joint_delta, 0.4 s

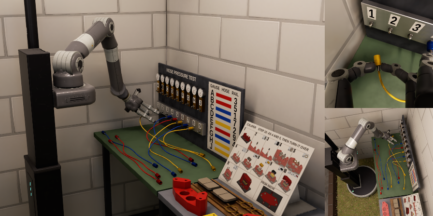R joints -41 62 0 102 52 -37 80, 635 365 104, 69 12 -71, 23 -97 6, 9, tips 0 -19 158, 30 113 167, 0 13 161, -30 111 168. Torso joints 987. Base. Camera -508 -1946 830, 47 85 -26, 88 -48 -1

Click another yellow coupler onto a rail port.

R431514438415815542362491t500509495i500504497m500485491r500500499 B500500500
